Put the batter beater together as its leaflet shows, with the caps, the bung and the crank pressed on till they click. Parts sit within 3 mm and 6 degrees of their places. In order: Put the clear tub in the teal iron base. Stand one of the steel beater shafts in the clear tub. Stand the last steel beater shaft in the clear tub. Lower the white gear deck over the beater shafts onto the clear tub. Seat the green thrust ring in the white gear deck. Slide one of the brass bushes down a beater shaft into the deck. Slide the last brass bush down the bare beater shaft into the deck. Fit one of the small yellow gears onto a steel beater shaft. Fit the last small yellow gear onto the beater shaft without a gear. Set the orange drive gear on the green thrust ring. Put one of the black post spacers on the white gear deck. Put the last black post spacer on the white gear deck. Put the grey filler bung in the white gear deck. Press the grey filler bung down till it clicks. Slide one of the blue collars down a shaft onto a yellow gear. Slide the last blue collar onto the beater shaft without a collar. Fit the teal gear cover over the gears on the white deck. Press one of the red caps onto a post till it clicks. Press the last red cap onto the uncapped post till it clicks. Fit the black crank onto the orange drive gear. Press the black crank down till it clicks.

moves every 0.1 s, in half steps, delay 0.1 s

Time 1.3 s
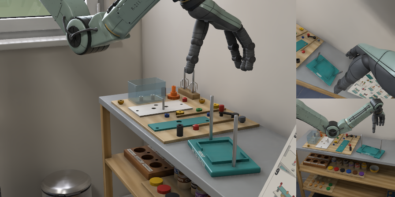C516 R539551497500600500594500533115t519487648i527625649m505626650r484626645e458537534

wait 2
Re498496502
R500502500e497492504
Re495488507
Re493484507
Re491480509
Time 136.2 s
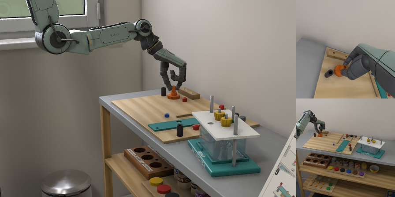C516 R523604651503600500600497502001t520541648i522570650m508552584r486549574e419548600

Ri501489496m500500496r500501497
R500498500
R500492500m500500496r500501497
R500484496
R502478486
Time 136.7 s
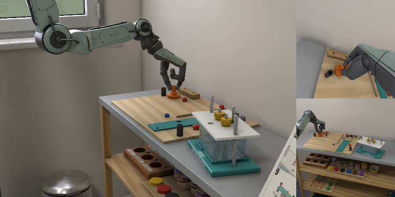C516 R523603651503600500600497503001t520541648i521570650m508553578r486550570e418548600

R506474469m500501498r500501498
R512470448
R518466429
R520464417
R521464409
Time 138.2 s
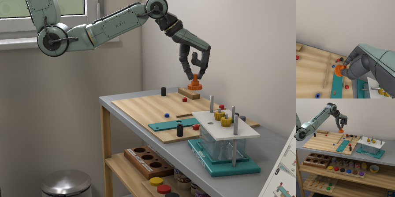C516 R538578588503600501600497503002t520541648i521570650m508554576r486551567e424548587

R523472405
R522474403
R522474403
R522474403
R522476401
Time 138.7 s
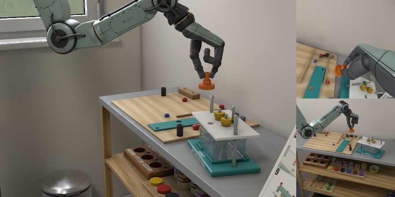C516 R545569558503600501600497503002t520541648i521570650m508554576r486551567e438542576

R522478401
R522480403
R522482403
R522486403
R521492407
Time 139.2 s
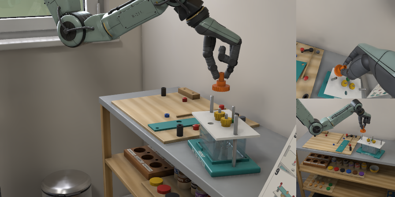C516 R551564531502600501600498503002t520541648i521570650m508554576r486551567e449534562

R517500421
R513508440
R508514465
R504514485
R502510498
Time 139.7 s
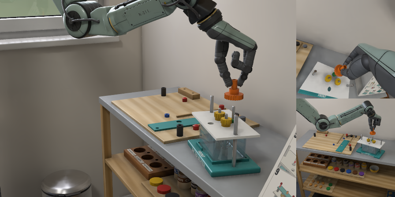C516 R555566514502600501600498503002t519541648i521570650m508554576r486551567e453528554

R500502500
hold
hold
hold
R500502502
R498506502
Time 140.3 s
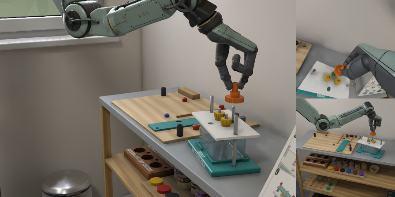C516 R555567514503600500600497502002t519541648i521570650m508554576r486551567e453529554

R498510500
R498510500
R498508500
R500508500
R500506500
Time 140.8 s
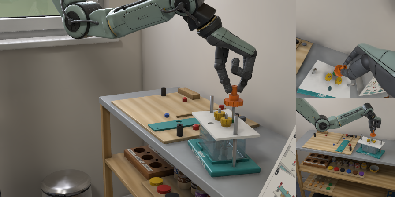C516 R554569514503600500600497503002t519541648i521570650m508554576r486551567e452529555

R500504500
R500506500
R500506502
R500506502
R500508500
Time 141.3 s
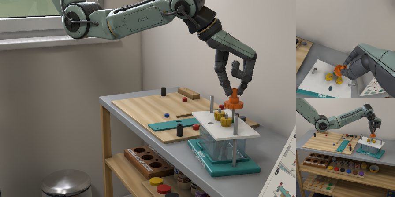C516 R555571514503600500600497503002t519541648i521570650m508554576r486551567e452529555

R500510500
R500510500
R500510500
R498512500
R498512500
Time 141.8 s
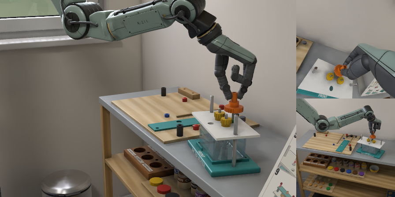C516 R554574514503600500600497502002t519541648i521570650m508554576r486551567e452530555

R500510500
R500508500
R500510500
R500512500
R500510500
